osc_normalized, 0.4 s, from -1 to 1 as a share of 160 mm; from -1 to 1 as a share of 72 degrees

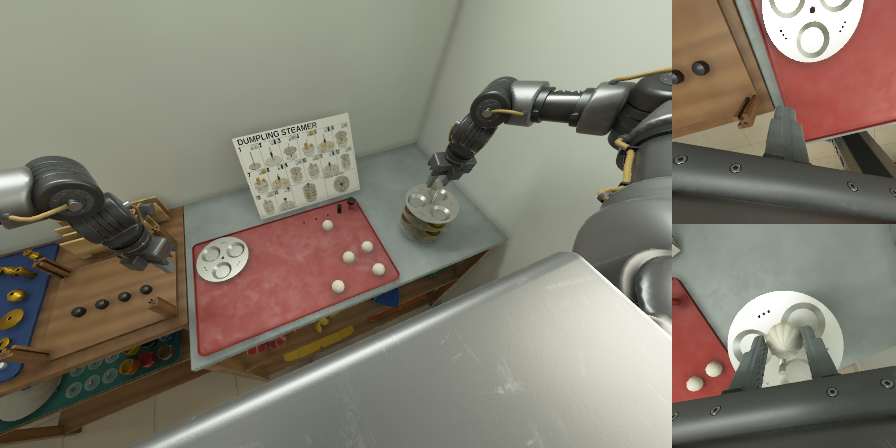R 507 -529 205, 20 -5 -98, -26 -97 0, 39. L 521 267 187, 0 0 -100, -50 -87 0, 0. Base. Head -22 54. Camera 117 -28 745, 54 -22 -81, -37 -93 0

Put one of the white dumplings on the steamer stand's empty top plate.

[-0.013, -0.084, -0.240, 0.000, 0.000, 0.000, 0.37, 0.000, 0.000, 0.000, 0.000, 0.000, 0.000, 0.99, 0.000, 0.000, 0.000, 0.000, 0.000]
